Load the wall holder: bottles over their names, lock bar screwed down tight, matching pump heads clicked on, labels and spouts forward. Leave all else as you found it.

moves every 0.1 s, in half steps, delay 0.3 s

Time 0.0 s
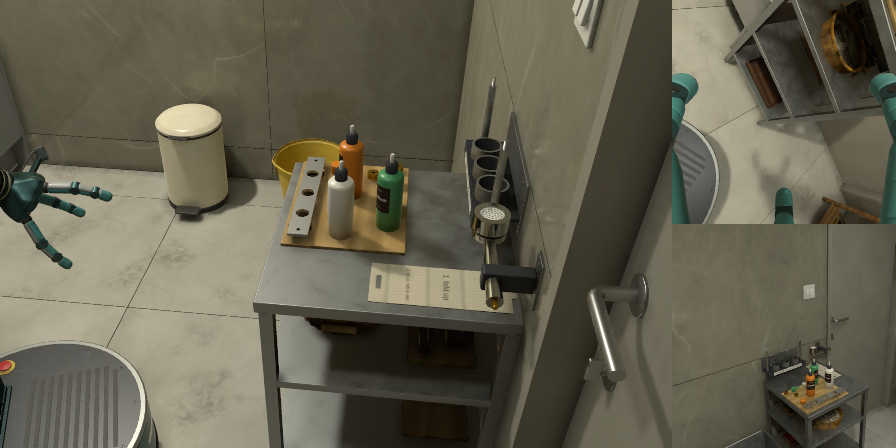C536 R380690509575565513541470414148t500416653i573542653m427542653e339603534

hold
R501498490496496498500t500506500i495497500m505497500
R503496472488488497500t500512500i490494500m510494500
R505492441476474496500t500511500i490494500m510494500
R510484409461460494500t500509500i491495500m509495500
R520476386451448490500t500506500i491495500m509495500
R531466377445440489500t500505500i491495500m509495500
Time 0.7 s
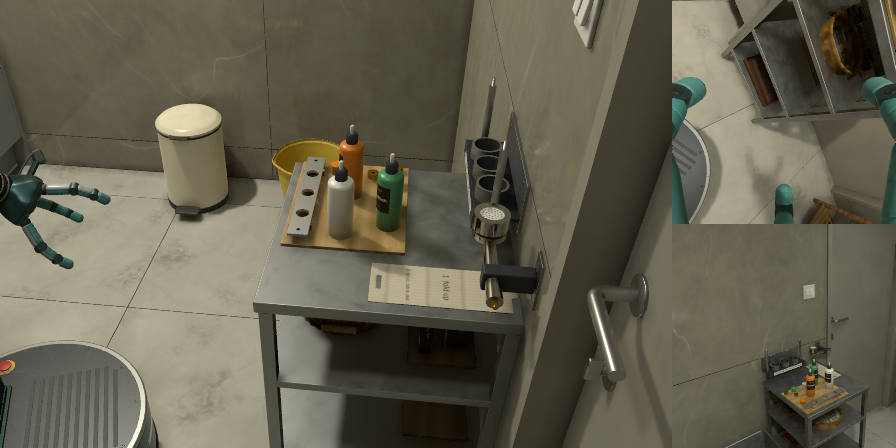C536 R380690506575564513544466417139t500422653i568539653m433539653e339603533

R543456380443436487500t500505500i491495500m509495500
R554448387443434489500t500507500i491495500m509495500
R561440400443434491500t500508500i491495500m509495500
R568434411443434491500t500508500i490494500m510494500
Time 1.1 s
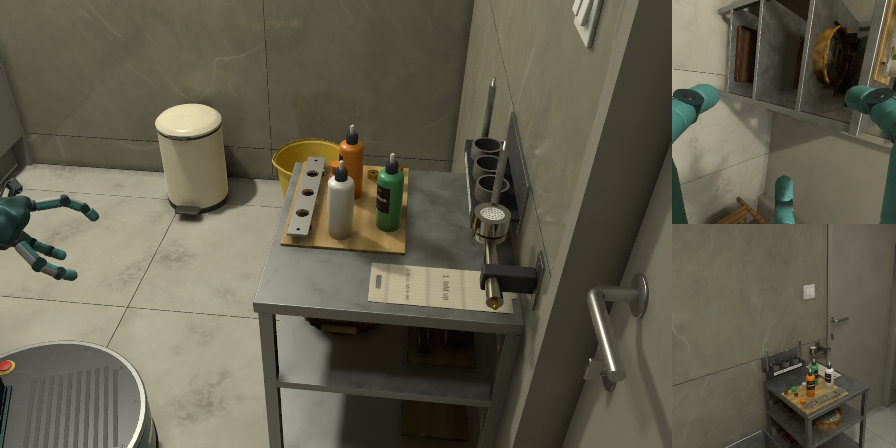C536 R385684480573565520567436462112t500433653i555532653m445532653e337607521

R573428425445434491500t500508500i490494500m510494500
R579424437445434493500t500508500i490494500m510494500
R582420452445434495500t500508500i496497500m504497500
R583416464443434495500t500508500i496498500m504498500
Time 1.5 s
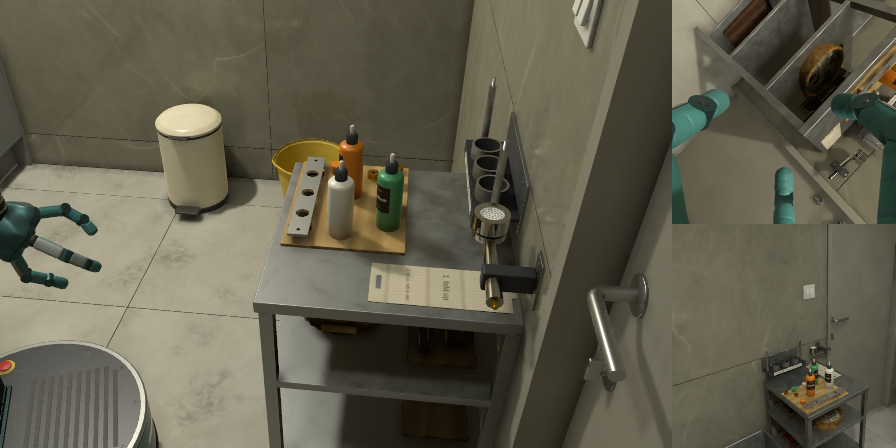C536 R398670459566571526565429527089t500442653i544525653m456525653e339609508

R580414479444434497500t500507500i499499500m501499500
R577412491442434497500t500502500i494496499m506496499
R575410505442436499500t500502500i499499500m501499500
R570408516440436502500t500502499i499499499m501499499
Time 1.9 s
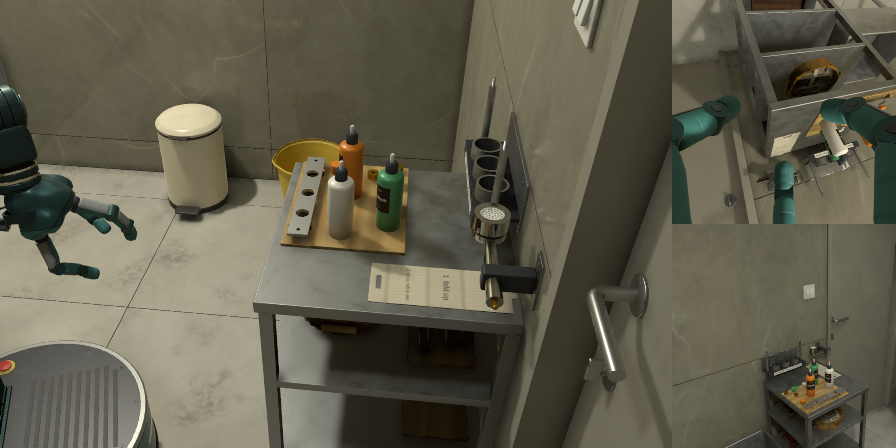C536 R416653449554580525536451580072t500452653i537521653m463521653e346609498

R564406524438438502500t500506499i497498499m503498499
R559404533438440502500t500504500i501501500m499501500
R548406538440446502500
R538414539444456501500
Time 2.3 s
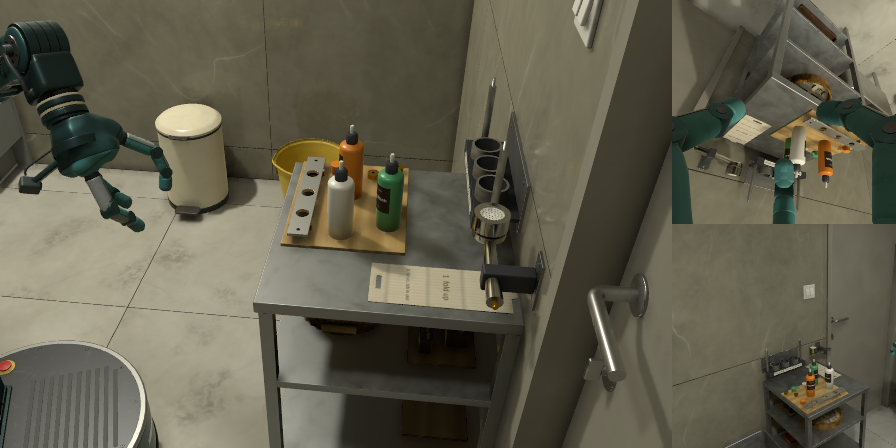C536 R431633450544589511490493599066t500455652i534520652m466520652e353608495

R525434532458468500500
R516456521474478500500
R509478509486488499500
R504492504
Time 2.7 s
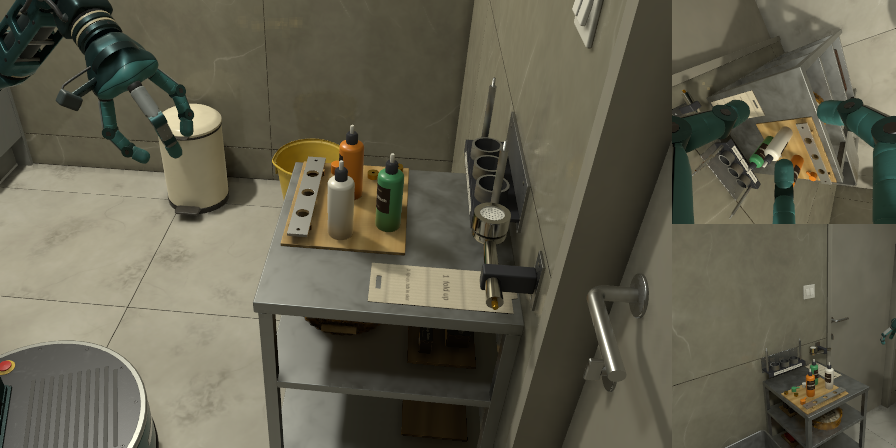C536 R441614458542590487455534583065t500459653i535520652m465520652e358607496

R500500500500500500500
hold
hold
B503500504
